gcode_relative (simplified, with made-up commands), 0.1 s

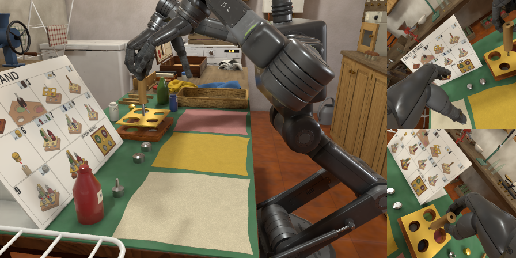R 507 68 200, 1 5 -100, 94 34 3, 16, tips 15 31 124, 24 64 125, 7 60 125, -10 43 56, -22 42 51. L 415 295 236, 0 0 -100, -100 0 0, 96, tips 15 12 123, 21 -106 124, 4 -106 125, -13 -107 122, -28 -104 102. Base. Camera 365 1066 385, -2 -93 -36, -100 3 0

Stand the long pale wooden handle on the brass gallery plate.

T1 G91 G1 X0.0 Y0.3 Z-2.8 A0.0 B0.0 C0.0 S0.2
